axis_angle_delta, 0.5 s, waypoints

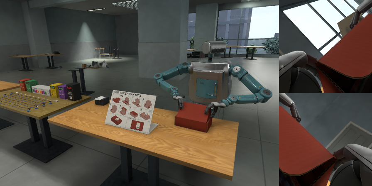R 552 -95 867, 49 35 -80, 64 47 60, 47, tips 14 16 124, 21 79 125, 4 77 125. L 546 135 865, 49 -34 -80, -67 44 -60, 55, tips 17 -13 124, 21 -83 126, 4 -83 125. Base. Camera 1921 441 1451, -78 -55 -29, -56 82 -3

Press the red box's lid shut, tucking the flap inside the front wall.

right position: -0.1 0.0 -0.1; rotation: -0.54 0.84 0.00 3.5; gripper: 6.5; thumb: 0.0 -1.3 0.1; index: 0.1 1.1 0.1; middle: 0.0 1.3 0.1
left position: 0.0 0.1 0.0; rotation: 0.59 0.79 0.16 2.6; gripper: 7.8; thumb: -0.4 1.7 0.0; index: 0.0 -1.2 0.0; middle: 0.0 -1.1 0.1
base: 0.0 0.0 0.0
